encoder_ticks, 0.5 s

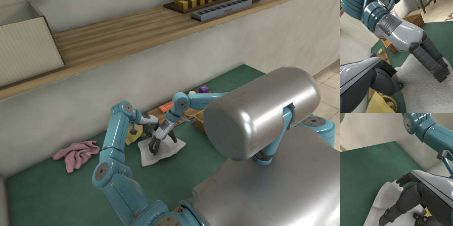R joints 80 20 -75 86 90 -64 -32, 497 19 64, 0 1 -100, 0 100 1, 96, tips 15 -10 124, 21 104 125, 4 104 125. L joints 79 12 -59 56 88 -76 -56, 592 29 68, 0 -1 -100, 0 100 -1, 5, tips 16 -39 123, 21 -60 125, 4 -58 124. Torso joints 252. Base. Camera -37 298 794, 64 -38 -66, -55 -83 -6
2957,2280,1199,3026,3067,1324,1687,96,15,-10,124,21,104,125,4,104,125,2946,2183,1377,2685,3053,1180,1414,5,16,-39,123,21,-60,125,4,-58,124,252,0,0,2048

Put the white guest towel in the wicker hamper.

2947,2235,1198,2938,3070,1331,1635,96,15,-12,123,21,106,124,4,107,125,2946,2182,1377,2684,3053,1180,1414,0,17,-52,118,20,-49,121,4,-55,123,252,0,0,2048
